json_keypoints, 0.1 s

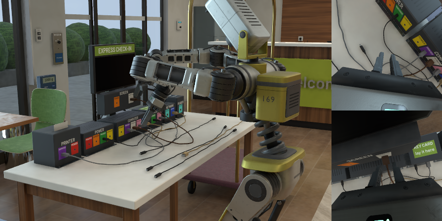R 675 -76 200, 50 6 -86, 12 -99 0, 30. L 494 97 112, 34 37 -86, 74 -68 0, 19. Base. Camera -657 1470 523, 59 -78 -20, -80 -60 0
{"right": {"points": [614.7, -83.7, 303.8, 671.8, -51.3, 200.2, 677.7, -101.2, 200.0]}, "left": {"points": [452.7, 53.0, 216.0, 507.8, 84.2, 112.3, 479.3, 110.5, 112.3]}, "base": [0.0, 0.0, 0.000]}

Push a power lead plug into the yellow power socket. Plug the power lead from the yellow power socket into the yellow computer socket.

{"right": {"points": [596.1, -97.8, 314.7, 655.3, -75.0, 210.5, 656.2, -118.3, 210.6]}, "left": {"points": [448.6, 57.4, 213.0, 500.9, 93.3, 109.2, 470.2, 117.0, 109.2]}}
